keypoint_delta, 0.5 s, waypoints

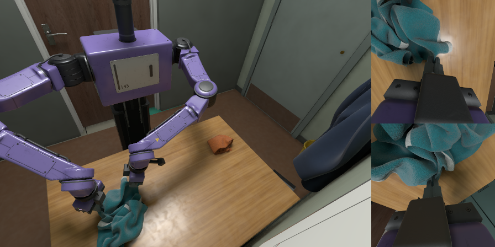R -267 717 250, 0 100 0, -18 -1 -98, 4. L -153 707 343, -24 97 -4, -17 0 99, 6. Base. Camera 1597, 6 71 70, 100 -8 0

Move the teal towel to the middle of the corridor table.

R491370548542496492563493503 L576360583502501465518495460 B500500500
